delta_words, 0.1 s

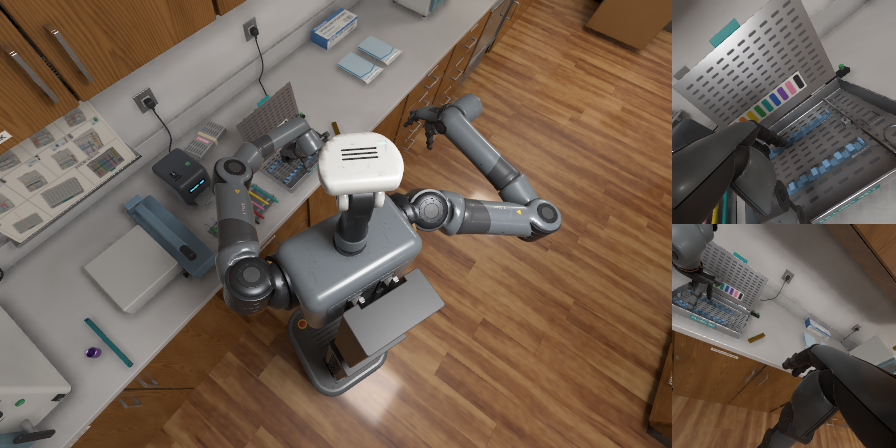R 323 873 778, 0 100 0, -52 0 85, 96, tips 17 -13 122, 29 106 123, 6 107 125, -18 107 121. L -110 1061 785, 6 100 -2, 81 -6 -59, 68, tips 17 11 122, 29 -103 125, 6 -44 76, -13 -41 67. Base. Camera 1121, 4 90 44, 100 -4 0

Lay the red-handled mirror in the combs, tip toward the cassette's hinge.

L open 2t500501499i501497499m500500499r500500500
